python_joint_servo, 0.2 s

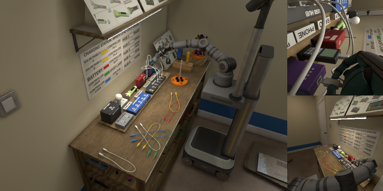R joints 33 68 53 57 2 40 -124, 701 26 137, 65 2 -76, 0 100 2, 3, tips 14 27 91, 17 48 92, 5 38 53. Torso joints 572. Base. Camera -20 1503 1002, 38 -71 -60, -88 -47 0
arm.servo_j([0.584, 1.195, 0.919, 1.003, 0.034, 0.695, -2.167])
arm.gripper.move(0.003)
arm.move_thumb(0.014, 0.027, 0.091)
arm.move_index(0.017, 0.048, 0.092)
arm.move_middle(0.005, 0.038, 0.053)
torso.move(0.572)
base.move(0.000, 0.000, 0.000)

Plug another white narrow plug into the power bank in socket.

arm.servo_j([0.573, 1.225, 0.930, 0.973, 0.033, 0.696, -2.194])
arm.gripper.move(0.000)
arm.move_thumb(0.015, 0.034, 0.088)
arm.move_index(0.017, 0.041, 0.088)
arm.move_middle(0.005, 0.037, 0.053)
